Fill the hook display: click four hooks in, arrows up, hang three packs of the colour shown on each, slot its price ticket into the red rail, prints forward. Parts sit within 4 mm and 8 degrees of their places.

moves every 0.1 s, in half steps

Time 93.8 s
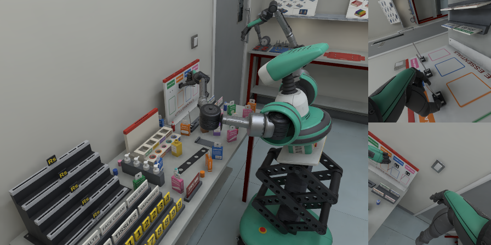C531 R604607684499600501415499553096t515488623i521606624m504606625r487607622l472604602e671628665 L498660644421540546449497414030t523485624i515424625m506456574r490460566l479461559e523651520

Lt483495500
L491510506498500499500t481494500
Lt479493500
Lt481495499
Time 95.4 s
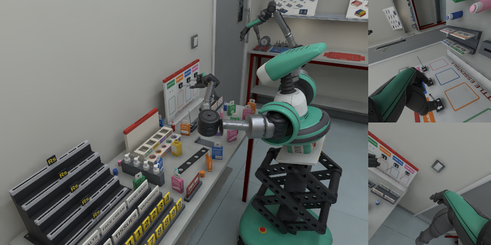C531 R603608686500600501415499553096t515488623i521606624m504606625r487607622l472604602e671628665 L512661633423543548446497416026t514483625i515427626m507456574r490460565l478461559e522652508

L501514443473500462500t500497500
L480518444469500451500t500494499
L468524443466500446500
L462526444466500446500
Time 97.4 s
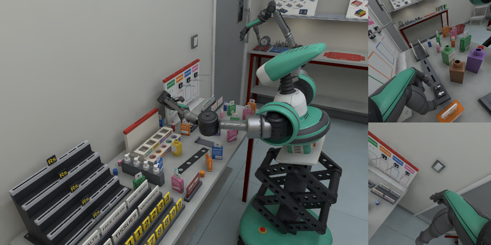C531 R602608686500600501415499553096t515488623i521606624m504606625r487607622l472604602e671628665 L499702595527595482445500416024t515480624i515426626m507456574r490460566l478461559e524662523

hold
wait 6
L501500498
hold
hold
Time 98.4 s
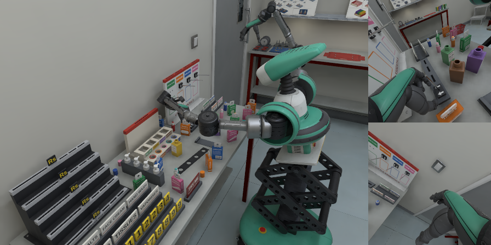C531 R602608686500600501415500553096t515488623i521606624m504606625r487607622l472604602e671628665 L499702595526595482445500416024t515480624i515426626m507456574r490460566l478461559e524662523

hold
L503498500
L504500498500498500500
L505502496
L508502496500496500500
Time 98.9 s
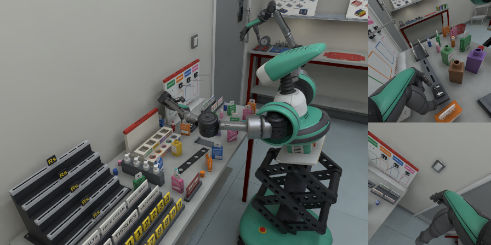C531 R602608686500600501415500553096t515488623i521606624m504606625r487607622l472604602e671628665 L500702595527595483446500416024t515480624i515426626m507456574r490460566l478461559e523662522

L510502497500496500500e496498482
L508502496500496500500e496498485
L508502496501496498500e498500483
L509504494501496498500
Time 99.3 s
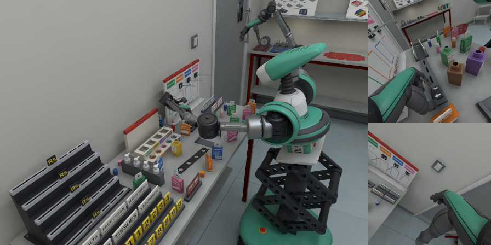C531 R602608686500600501415499553096t515488623i521606624m504606625r487607622l472604602e671628665 L502703594528595484449500414024t515480624i515426626m507456574r490460566l478461559e523662518

L509506494500496500500
L507506498500496500500
L504506498
L503508500
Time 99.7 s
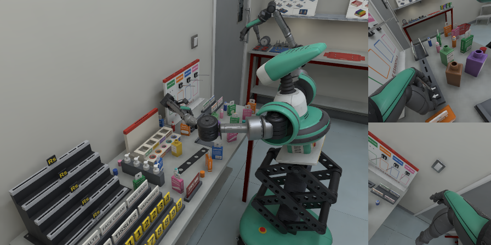C531 R602608686500600501415500553096t515488623i521606624m504606625r487607622l472604602e671628665 L503704594528595484451500413024t515480624i515426626m507456574r490460566l478461559e523663515

L503510500
L501512498
L501510498
L500506500
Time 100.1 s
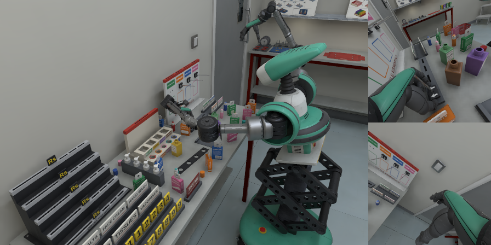C531 R602608686500600501415499553096t515488623i521606624m504606625r487607622l472604602e671628665 L503706594528595484450500413024t515480624i515426626m507456574r490460566l478461559e523664515

L500506500
hold
L500500500
hold
hold
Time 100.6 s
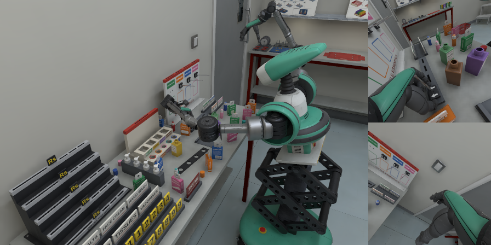C531 R602608686500600501415500553096t515488623i521606624m504606625r487607622l472604602e671628665 L503706594528595484450500413024t515480624i515426626m507456574r490460566l478461559e523664515

L501500498
hold
hold
Lt500495500i500506500
L501498498
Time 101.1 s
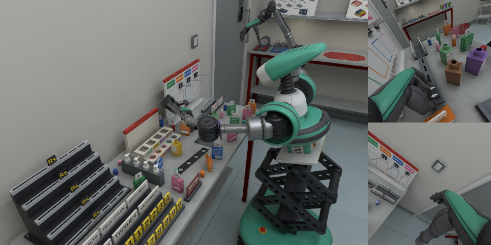C531 R602608686500600501415499553096t515488623i521606624m504606625r487607622l472604602e671628665 L503706594528595484450500413024t515480624i515426626m507456574r490460566l478461559e523664515

Lt500495500i500506500
L500498500t500496499i500505499
Lt501485497i502516496m500500498r500499498l501500499
Lt502479494i503521493m500500497r500500497l501500497
